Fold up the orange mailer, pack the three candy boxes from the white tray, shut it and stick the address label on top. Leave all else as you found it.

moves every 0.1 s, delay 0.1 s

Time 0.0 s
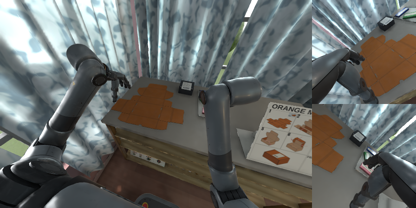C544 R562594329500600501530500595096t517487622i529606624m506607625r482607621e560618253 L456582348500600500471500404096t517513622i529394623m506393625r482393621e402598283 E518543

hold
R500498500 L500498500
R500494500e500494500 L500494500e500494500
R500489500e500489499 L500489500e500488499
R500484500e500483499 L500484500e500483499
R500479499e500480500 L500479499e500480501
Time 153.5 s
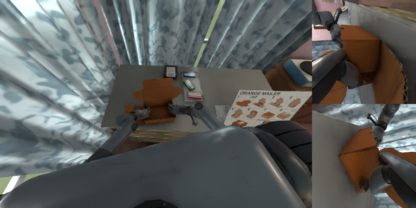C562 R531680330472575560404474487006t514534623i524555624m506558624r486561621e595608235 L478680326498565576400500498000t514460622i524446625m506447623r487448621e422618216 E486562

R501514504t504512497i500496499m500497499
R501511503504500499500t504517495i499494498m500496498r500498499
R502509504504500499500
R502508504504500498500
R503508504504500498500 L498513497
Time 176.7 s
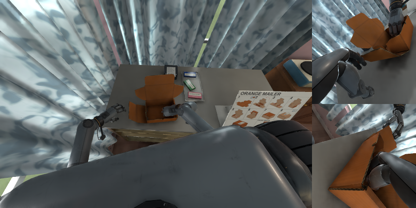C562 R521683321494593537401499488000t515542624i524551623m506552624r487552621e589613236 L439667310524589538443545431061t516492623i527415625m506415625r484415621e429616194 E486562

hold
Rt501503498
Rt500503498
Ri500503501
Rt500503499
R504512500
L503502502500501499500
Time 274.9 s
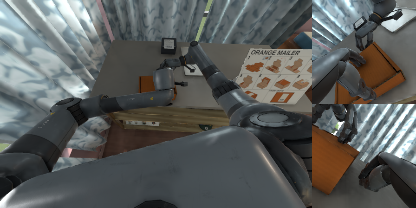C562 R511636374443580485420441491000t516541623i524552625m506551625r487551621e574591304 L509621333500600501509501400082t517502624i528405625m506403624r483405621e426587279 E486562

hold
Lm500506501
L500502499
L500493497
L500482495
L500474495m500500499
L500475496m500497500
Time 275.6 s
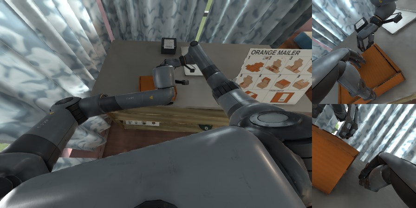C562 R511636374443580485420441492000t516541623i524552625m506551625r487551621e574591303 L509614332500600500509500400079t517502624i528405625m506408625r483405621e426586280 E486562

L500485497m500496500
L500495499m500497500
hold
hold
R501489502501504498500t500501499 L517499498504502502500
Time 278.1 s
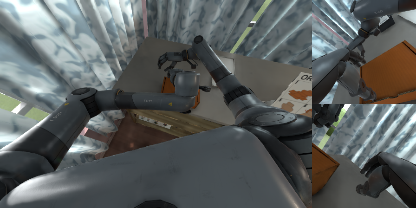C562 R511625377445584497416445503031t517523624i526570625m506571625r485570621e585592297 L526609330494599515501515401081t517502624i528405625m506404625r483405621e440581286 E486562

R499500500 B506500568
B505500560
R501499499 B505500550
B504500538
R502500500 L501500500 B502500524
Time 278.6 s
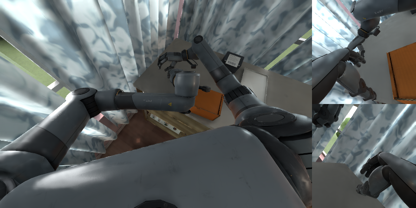C562 R511624377445584497416446503031t517523624i526570625m506571625r485570621e585592297 L526610330494599515501515401081t517502624i528405625m506404625r483405621e440581286 E486562

L502500500
R503499499
hold
hold
hold
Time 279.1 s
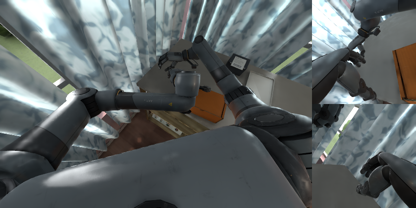C562 R512624377445584497416445503031t517523624i526570625m506571625r485570621e585592297 L526610330494599515501515401081t517502624i528405625m506404625r483405621e440581286 E486562

hold
hold
hold
R508498499500504500500 L514501515494503497500
R517497498500508500500 L526502528490505495500
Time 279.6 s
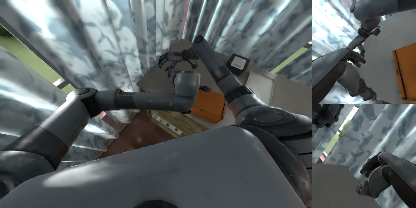C562 R513624376445584498416445505031t517523624i526570625m506571625r485570621e587592296 L528610332495599512500512401081t517502624i528405625m506404625r483405621e442581286 E486562

R529497497500513500500 L521501522492504496500
R536496496501517500500 L509500508
R538493494501519500500
R537492494501519500500
R538494495500518500500e528493466 L500499499
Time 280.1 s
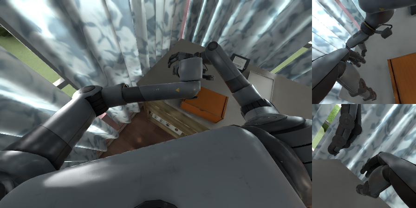C562 R531621375448584516421445529031t517523624i526570625m506571625r485570621e602593279 L533610338499600505497505400081t517502624i528405625m506404625r483405621e446579287 E486562

R538495496500518500500
R538495496501518500500
R538495496501519499500
R538494496500519499500
R537494496500518500500 L499500500
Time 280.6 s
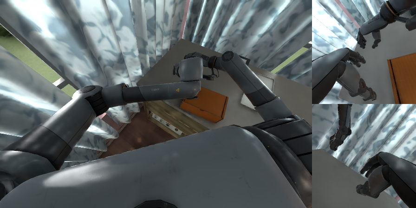C562 R553618374457584533436446554031t517523624i526570625m506571625r485570621e614587262 L534610337499600505497505400081t517502624i528405625m506404625r483405621e446579287 E486562

R538495496501518500500e516481472
R538495496501519499500e516477474
R537494496500519499500
R536494496501519500500
R536494497501518500500
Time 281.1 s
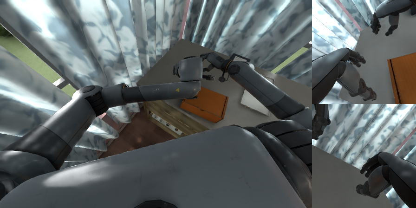C562 R574615373471584547457445572031t517523624i526570625m506571625r485570621e621577248 L534610337499600505497505400081t517502624i528405625m506404625r483405621e446579287 E486562

R536494497501518500500
R538494497501519500500
R538495496501520499500
R538495496500520499500
R538495497500519500500
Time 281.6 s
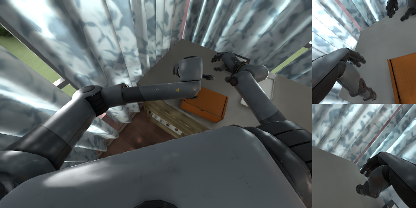C562 R594611371489583555484444581031t517523624i526570625m506571625r485570621e610595237 L533610337499600505497505400081t517502624i528405625m506404625r483405621e446579287 E486562

R537495498501519500500
R538496497501519499500
R537495497500519499500
R536495498500519499500
R537494498501519499500
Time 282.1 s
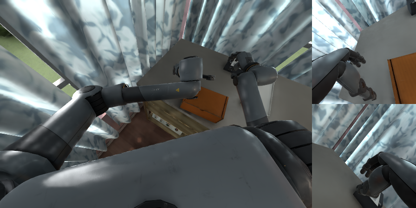C562 R615609370508582556513443581031t517523624i526570625m506571625r485570621e597607238 L533610337499600505497505400081t517502624i528405625m506404625r483405621e446579287 E486562

R536495498501519500500
R529496499500515500500
R520497499500511499500
R510498500500506499500
R503500500
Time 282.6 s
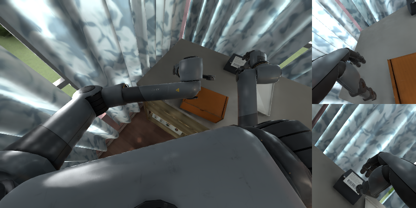C562 R629607369522582553531443576031t517523624i526570625m506571625r485570621e590612244 L534610337499600505497505400081t517502624i528405625m506404625r483405621e446579287 E486562

hold
hold
Re507495496
R500499500e523484488
Re535475484
Re537470484
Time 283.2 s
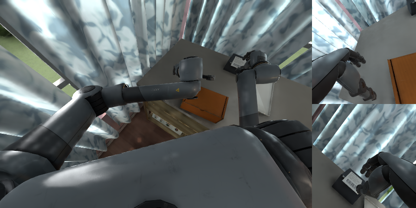C562 R629607369522582553531443576031t517523624i526570625m506571625r485570621e599607240 L534610337499600505497505400081t517502624i528405625m506404625r483405621e446579287 E486562

R499500500e535466487
Re533463490
Re530462493
Re528461495
R500500500e525459498
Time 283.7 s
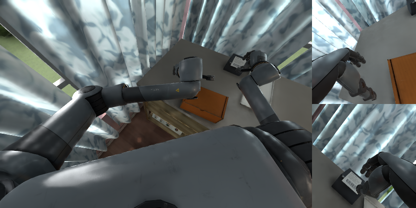C562 R629607369522582553531443576031t517523624i526570625m506571625r485570621e615588235 L534610337499600505497505400081t517502624i528405625m506404625r483405621e446579287 E486562

Re522458501
Re519458504
Re515462506
Re509475505
hold
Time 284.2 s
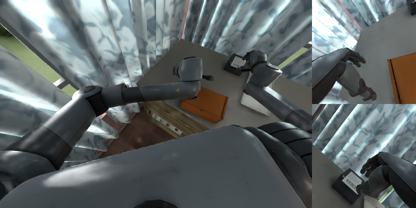C562 R629607369522582553531443576031t517523624i526570625m506571625r485570621e624568237 L533610337499600505497505400081t517502624i528405625m506404625r483405621e446579287 E486562

hold
hold
R499500500
R500503501502500500500
R501508503505501498500
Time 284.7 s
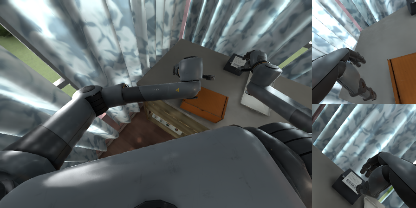C562 R629607369522581554531442575031t517523624i526570625m506571625r485570621e624569237 L534610337499600505497505400081t517502624i528405625m506404625r483405621e446579287 E486562

R503515505509501496500
R505522507513500495500
R505524508514499495500
R503518507511499496500
R502513505507500497500
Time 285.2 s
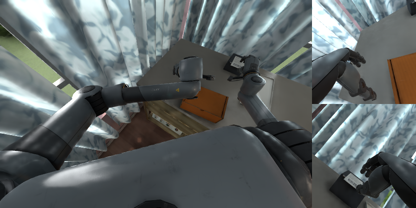C562 R631616373527567569526426562031t517523624i526570625m506571625r485570621e606599237 L533610337499600505497505400081t517502624i528405625m506404625r483405621e446579287 E486562

R507501507506501496500e442548520
R508502506506501497500
R502516503504500498500e410541542
R499521506e435520539
R502511511502500499500e463506535
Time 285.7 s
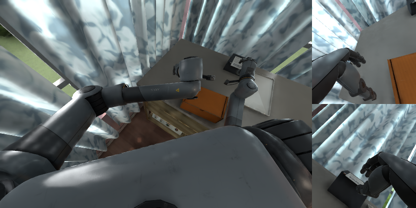C562 R633622377530560574523420556031t517523624i526570625m506571625r485570621e571620253 L534610337499600505497505400081t517502624i528405625m506404625r483405621e446579287 E486562

R506505513502500499500
R507502513502500499500
R505500511502501499500
R503500507
hold
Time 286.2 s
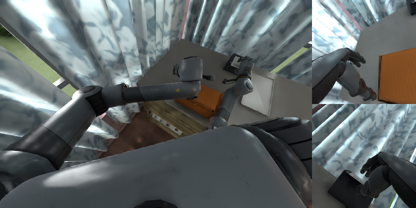C562 R635623383531557576522418553031t517523624i526570625m506571625r485570621e564619264 L533610337499600505497505400081t517502624i528405625m506404625r483405621e446579287 E486562

hold
hold
R500500500
R499500500t500506500i500496500m500495500r500495500
R498500500
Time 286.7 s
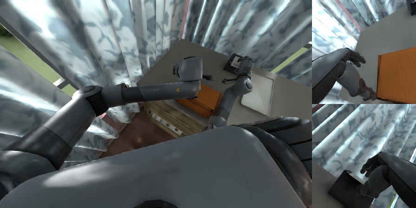C562 R635623383531557576522418553031t517523624i526570625m506571625r485570621e564619265 L533610337499600505497505400081t517502624i528405625m506404625r483405621e446579287 E486562

R498500499i500496500m500495500r500495500
R498500498t500505500i500496500m500494500r500495500
Rt500504500i500496500m500495500r500495500
R499501498t500504500i500496500m500494500r500495500
Rt500505500i500495500m500494500r500494500
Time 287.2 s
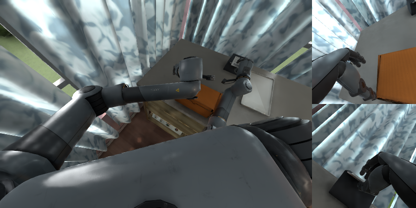C562 R635624382531557576522418553014t517532624i525563625m506561625r486562621e563619264 L534610337499600505497505400081t517502624i528405625m506404625r483405621e446579287 E486562

R500501498t500505500i500495500m500494500r500494500
R499500498t500505500i500495500m500494500r501494500
R499500498t500505500i500495500m500494500r501494500
R499500498t500505500i500495500
Rt500502500i500495500m500499499
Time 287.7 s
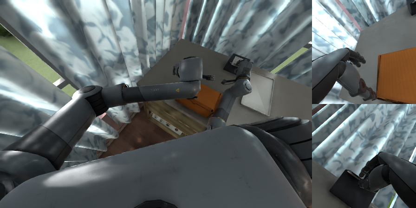C562 R634624382531557576522418553001t517538624i524556625m506555626r487553621e563619263 L534610337499600505497505400081t517502624i528405625m506404625r483405621e446579287 E486562

Rm500497499r500498500
Rt501506498i500498499m500495498r500496499
Rt501510497i500496498m500494498
Rm500495498r500498499
Rr500498499
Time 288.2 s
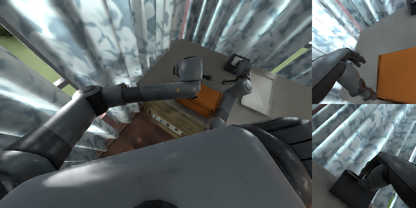C562 R634624381532557576522418553000t517540624i524555625m506554626r487551621e563619263 L534610337499600505497505400081t517502624i528405625m506404625r483405621e446579287 E486562

R500500499
R500496499499500501500
R500488498
R500477497498500501500
R499469496498500501500
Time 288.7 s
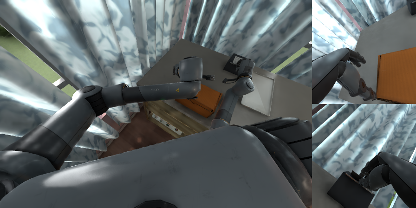C563 R635619381531559575523419554000t517541623i524555625m506553625r487550621e572619257 L534610337499600505497505400081t517502624i528405625m506404625r483405621e446579286 E486562

R497473496498499501500
R497482497497499502500
R497483498497499502500
R497476498497499502500
R497470497496500502500
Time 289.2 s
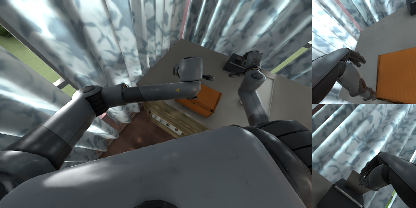C562 R634606379529563572524422558000t517541623i524555625m506553625r487549621e607599242 L533610337499600505497505400081t517502624i528405625m506404625r483405621e446579287 E486562

R498473497496500501500
R499481497497500501500e520470497
R499490499
hold
hold
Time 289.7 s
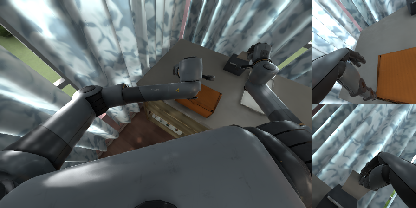C562 R633598378528567569526426562000t517541623i524555625m506553625r487549621e617586241 L533610337499600505497505400081t517502624i528405625m506404625r483405621e446579287 E486562

hold
hold
R500499500
R500498500
hold
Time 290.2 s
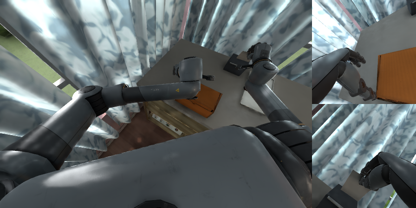C562 R633598378528567569526425561000t517541623i524555625m506553625r487549621e617586241 L533610337499600505497505400081t517502624i528405625m506404625r483405621e446579287 E486562

Rt500505498i500495498m500496498
hold
hold
R492495501500499500500
R481490502500498501500
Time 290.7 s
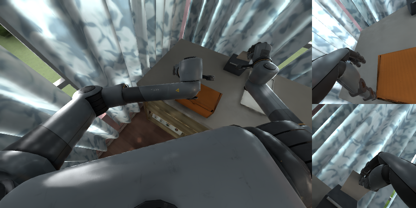C562 R632597378528567569525425562000t517541623i524554624m506553625r487549621e617586241 L533610337499600505497505400081t517502624i528405625m506404625r483405621e446579287 E486562

R468490500500497502500
R458493497500496502500e504493498
R453498497500495501500e502496501
R452503500500496500500e499503506
R453507504500497499500e496509512
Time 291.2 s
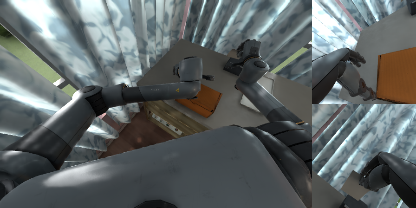C562 R610595378522567571523426563000t517541623i524554624m506553625r487549621e618584242 L534610337499600505497505400081t517502624i528405625m506404625r483405621e446579287 E486562

R455509506500498498500e495510516
R463509505500498498500
R474508502500498498500
R487505500
R496502500
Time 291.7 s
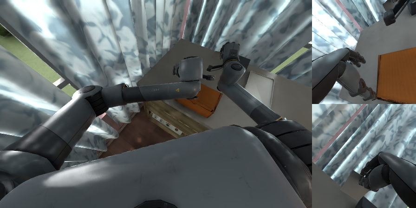C562 R594599379522566572518425564000t517541623i524554624m506553625r487549621e616588247 L534610337499600505497505400081t517502624i528405625m506404625r483405621e446579287 E486562

hold
hold
R500499500
hold
B499500496
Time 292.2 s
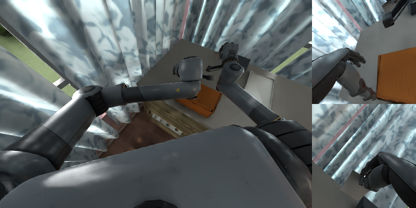C562 R594599379522566572518425564000t517541623i524554624m506553625r487549621e616588247 L534610337499600505497505400081t517502624i528405625m506404625r483405621e446579287 E486562

B495500486
B489500470
R502499497 L502499498 B482501454
B478501441
R503499497 L503498497 B475502434
